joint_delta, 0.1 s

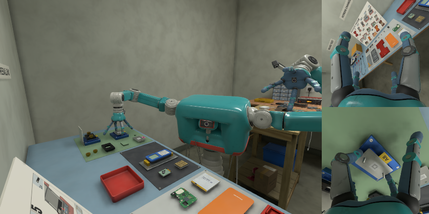R joints 77 100 -56 110 104 -92 -42, 426 -447 29, 2 -1 -100, 29 96 -1, 75, tips 0 -44 123, 89 0 115, 0 44 123, -90 0 114. L joints 23 93 64 132 -78 90 -53, 334 353 310, 89 -23 -38, -29 -95 -9, 126, tips 0 73 123, 73 0 123, 0 -73 123, -73 0 123. Torso joints 217. Base. Camera 1026 318 370, -79 -58 -20, -59 81 -2

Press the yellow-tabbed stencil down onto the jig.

R500499500499500500497506t500493501i498500501m500505502r505500504 B500500500
